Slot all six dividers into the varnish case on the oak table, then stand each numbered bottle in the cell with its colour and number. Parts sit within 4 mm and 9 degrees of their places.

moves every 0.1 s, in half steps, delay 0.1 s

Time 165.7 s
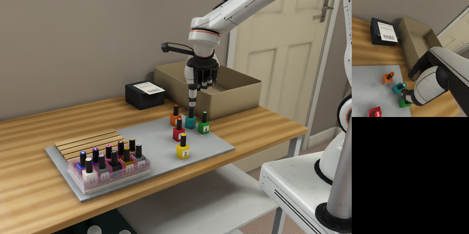C525 R516619541498600500507500600023t521536677i522598678m509562605r486557594l470555585e592498459

R502518500498500498500
R502524498t500506500i500496500
R502522498t500505500i500496500
R502520498t500505500i500496500
R502514500t500505500i500496500
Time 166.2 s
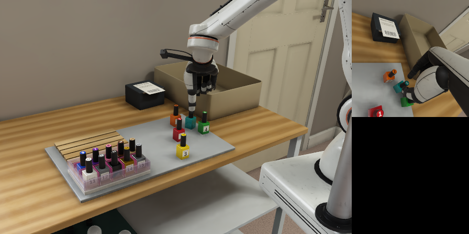C525 R516624540500600499507501600013t521543677i522593678m509562605r486557594l470555585e589499461

R502508500t500505500i500495500
R502504500t500505500i500495500
Rt500505500i500495500
Rt500505500i500495500
Rt500505500i501495500
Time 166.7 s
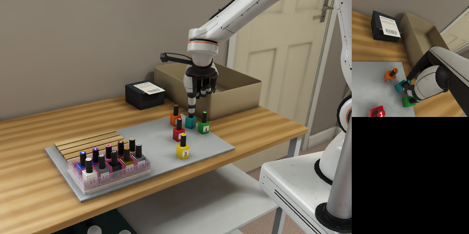C525 R516626541499600499506501600002t522550677i522586678m509562605r486557594l470555585e588499462

Rt500503499i500497499
Rt501507497i501494498m500500497r500500497l500501498
R502494498t501510496i501491497m500499495r500500496l501500496
R502480498m500500495r500500496l501501496
R501464496t501510497i502490497m500500495r500500496l501501496
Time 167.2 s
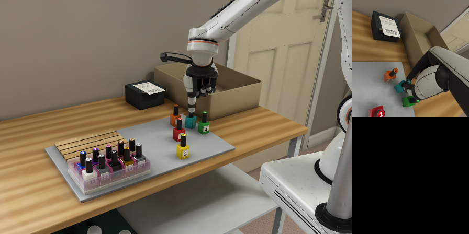C525 R516625540499600499507501600000t522552676i522585678m509562602r486557591l470556582e588499462

R494448489500502502500m500500496r500500496l501501496
R485436479500504502500i501490497m500500496r500500496
R468432462500508500500m500500496r499501496l500500497
R453438443500510498500m500500496r499501496l500500497
R443454429500514498500m500500496r499501496l500501497
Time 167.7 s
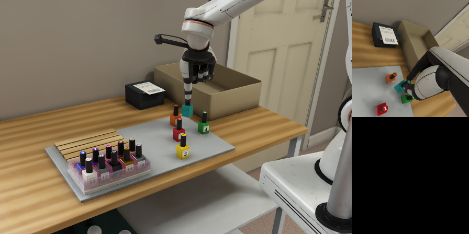C525 R511610534498600500511500599000t522552676i522584678m509562595r486557585l470557577e593497457

R438472424498516500500m500500496r500501497l500501497
R435490420498516500500
R433498418498516500500m500501497r500502498l500501498
R433502418498516500500
R433504419498516500500
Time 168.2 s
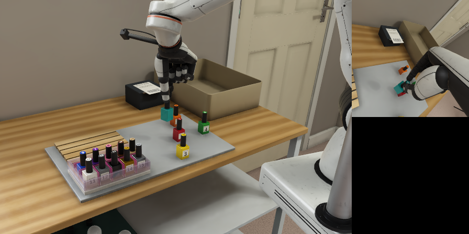C525 R493605514499600501526500597000t522552676i522584678m509563590r486559581l469558573e583500454

R431506419498516500500r499502499l500501499
R433506418498516502500
R437508420498516502500
R439510427498516502500
R450514439498512500500
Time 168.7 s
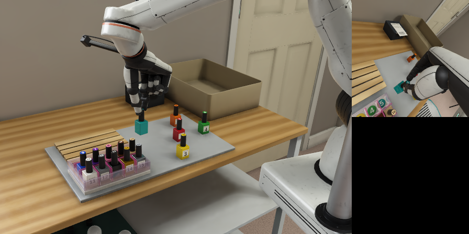C525 R475607492499600501541500591000t522552676i522584678m509564590r485561579l468560572e566508450

R460514451498510500500
R477516470
R492518488500502502500
R500512498
hold
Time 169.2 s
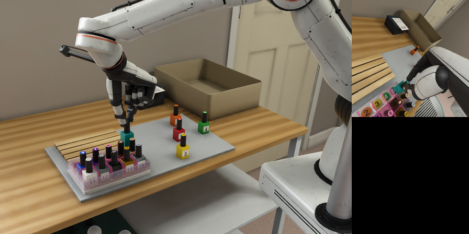C525 R467611483499600501547500588000t522552676i522584678m509564590r485561579l468560572e555515447

hold
hold
R502492500
R500488498
R499488496504500501500
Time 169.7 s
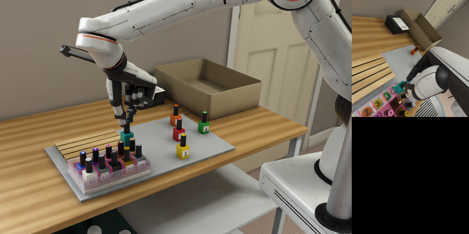C525 R467611483498600500547500588000t522552676i522584678m509564590r485561579l468560572e555515447

R499492494510498500500
R499498496
R500506498
R502512502
R504518501
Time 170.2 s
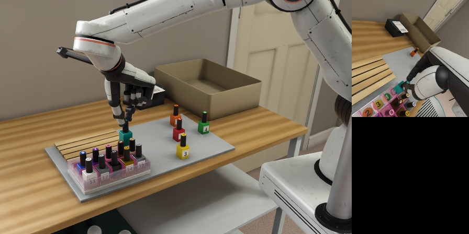C525 R466611482499600505546496589000t522552676i522584678m509564590r485561579l468560572e555516446

R504526501
R502530500
R502530500
R502526500
R502520500
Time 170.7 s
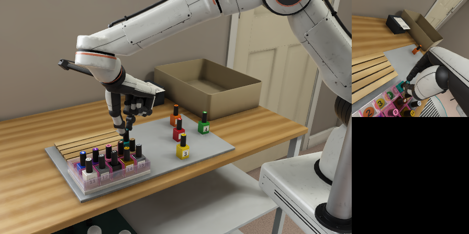C525 R466618482499600505546496589000t522552676i522584678m509564590r485561579l468560572e553517446

R502514500
hold
hold
hold
hold
R502500500t501505499i501495499
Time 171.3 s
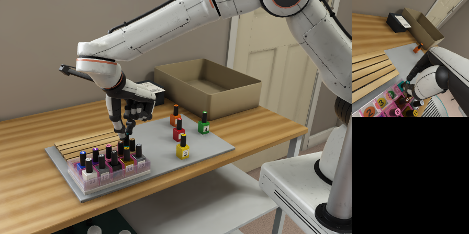C525 R466621482499600505546496589001t522552676i522584678m509564590r485561579l468560572e552518446

Rt500501500i500499500
Rt500499500i500501500
Rt500498500i500502500
R502498498t500498500i500502500
R502494500t500497500i499503500
R502482500t500490500i499508500m500498504r500500504l501498504
R504472503t500487500i499510500m500496506r500499506
R516474513m500499510r501495507l501497508
R530482525500498500500m500500506r500497508l500499505
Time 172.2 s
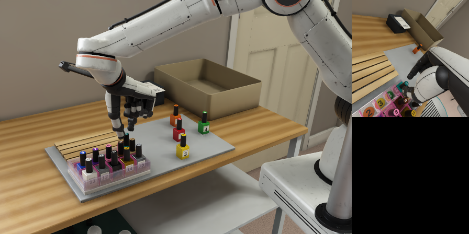C525 R466618483499600505546496589014t521542677i522593678m509561593r486560583l469558575e553517446

R548490539500494500500m500500504r500501505l500500505
R563494549498494500500m499500503r500501505l501500502
R575496560498494500500m499500503r500500503l501500502
R580498564498492500500m500500503l501500502
R580498564498492500500m500500503r500499502l500500502
